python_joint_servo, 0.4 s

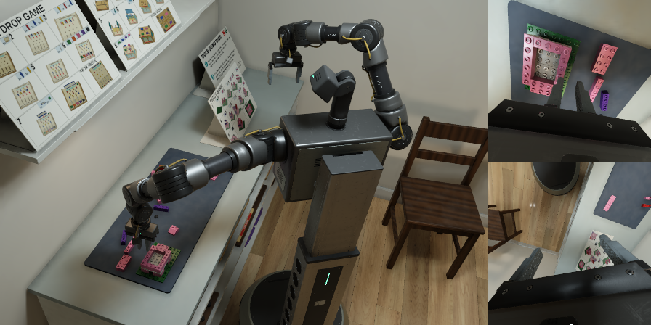R joints 155 -14 -132 84 -26 67 -155, 452 59 1299, 0 0 -100, 0 100 0, 110. L joints 70 126 -115 104 -48 3 37, 13 689 889, 0 0 -100, 47 88 0, 24. Torso joints 787. Base. Camera -1102 649 2266, 73 -21 -66, -22 -97 6
right.servo_j([2.700, -0.246, -2.311, 1.460, -0.446, 1.173, -2.711])
right.gripper.move(0.110)
left.servo_j([1.219, 2.206, -2.004, 1.808, -0.831, 0.048, 0.650])
left.gripper.move(0.024)
torso.move(0.787)
base.move(0.000, 0.000, 0.000)

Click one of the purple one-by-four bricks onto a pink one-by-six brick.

right.servo_j([2.698, -0.244, -2.310, 1.465, -0.446, 1.166, -2.710])
left.servo_j([1.306, 2.017, -1.990, 1.597, -0.912, 0.100, 0.860])
left.gripper.move(0.029)
torso.move(0.788)
